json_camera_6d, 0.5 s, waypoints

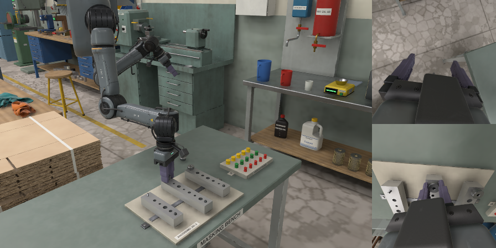R -70 200 1179, 2 92 39, 50 -35 79, 25. L -79 -313 1870, 56 69 46, 28 37 -89, 94. Base. Camera 1526, -2 -92 -39
{"right": {"position": [-0.070, 0.200, 1.179], "rotation": [-0.866, -0.180, 0.466, 0.500, -0.348, 0.794], "gripper": 0.025}, "left": {"position": [-0.079, -0.313, 1.870], "rotation": [0.783, -0.622, -0.018, 0.276, 0.373, -0.886], "gripper": 0.094}, "base": [0.000, 0.000, 0.000]}

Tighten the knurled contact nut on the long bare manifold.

{"right": {"position": [-0.070, 0.200, 1.179], "rotation": [-0.310, -0.371, 0.875, 0.950, -0.142, 0.277], "gripper": 0.040}, "left": {"position": [-0.079, -0.313, 1.870], "rotation": [0.782, -0.622, -0.018, 0.276, 0.373, -0.886], "gripper": 0.094}, "base": [0.000, 0.000, 0.000]}
